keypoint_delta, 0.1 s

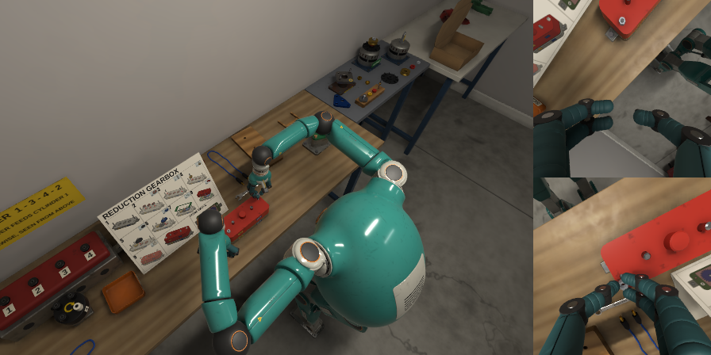R -10 1083 704, -5 100 -3, -94 -5 -34, 2, tips 0 -12 146, 12 7 147, -12 8 147. L -137 997 400, 0 100 0, 99 0 -11, 23, tips 0 22 129, 12 -18 130, -12 -18 130. Base. Camera 1195, 2 81 59, 100 -2 0

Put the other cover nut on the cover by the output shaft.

R500501501495500498504500501t500504498i500495498m500498499 L500500500495500501504500500t500498501i500499501m500499501 B500500500
